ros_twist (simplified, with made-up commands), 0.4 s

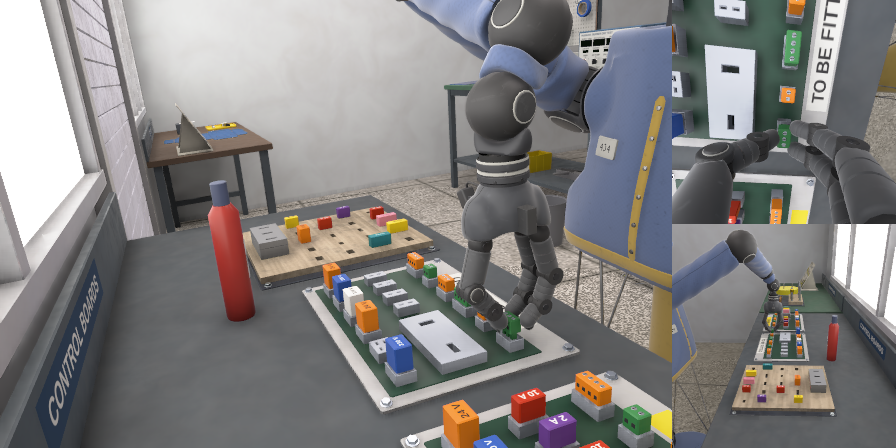R 596 298 997, -4 0 -100, -100 -9 4, 10, tips 0 -17 175, 15 17 177, -15 16 177. Base. Camera 932 838 1330, -21 -93 -30, -96 25 -11

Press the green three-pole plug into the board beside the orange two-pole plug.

twist: {linear: {x: -0.001, y: 0.001, z: -0.015}, angular: {x: 0.01, y: 0.00, z: 0.00}}
gripper: {position: 0.000}
thumb: {thumb_x: 0.000, thumb_y: 0.000, thumb_z: 0.000}
index: {index_x: 0.000, index_y: 0.000, index_z: 0.000}
middle: {middle_x: 0.000, middle_y: 0.000, middle_z: 0.000}
cmd_vel: {linear: {x: 0.000, y: 0.000}, angular: {z: 0.000}}
